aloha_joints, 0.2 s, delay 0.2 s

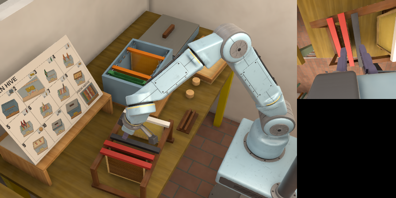R joints -24 30 26 96 -48 54 44, 501 352 227, 31 4 -95, 13 -99 0, 28. Torso joints 466. Camera 94 917 1125, 34 -61 -72, -87 -49 0
[-0.416, 0.522, 0.456, 1.676, -0.836, 0.949, 0.773, 0.39, 0.466]

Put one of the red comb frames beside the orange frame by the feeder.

[-0.534, 0.562, 0.442, 1.600, -0.867, 1.017, 0.828, 0.39, 0.466]
